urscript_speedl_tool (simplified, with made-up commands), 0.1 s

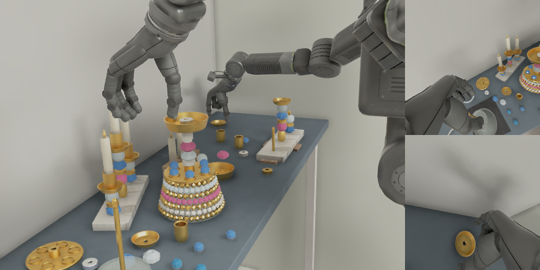R 32 481 1649, 0 100 0, -60 0 80, 60, tips 15 -4 124, 15 97 125, 7 44 74, -10 41 66, -21 39 59. L -83 182 678, 8 98 18, 91 0 -41, 47, tips 15 -16 124, 21 -78 126, 4 -78 125, -12 -78 122, -27 -80 109. Base. Camera 518, -2 32 95, 100 5 0

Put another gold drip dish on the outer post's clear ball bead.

right: speedl(in_tool([-0.008, -0.002, -0.001, 0.00, 0.00, 0.00]), a=5)
right: rq_move(96)
right: set_thumb([0.000, 0.000, 0.000])
right: set_index([0.000, 0.000, 0.000])
right: set_middle([0.000, 0.000, 0.000])
right: set_ring([0.000, 0.000, 0.000])
right: set_little([0.000, 0.000, 0.000])
left: speedl(in_tool([0.000, 0.000, 0.000, 0.00, 0.00, 0.00]), a=5)
left: rq_move(128)
left: set_thumb([0.000, 0.000, 0.000])
left: set_index([0.000, 0.000, 0.000])
left: set_middle([0.000, 0.000, 0.000])
left: set_ring([0.000, 0.000, 0.000])
left: set_little([0.000, 0.000, 0.000])
set_base([0.000, 0.000, 0.00])
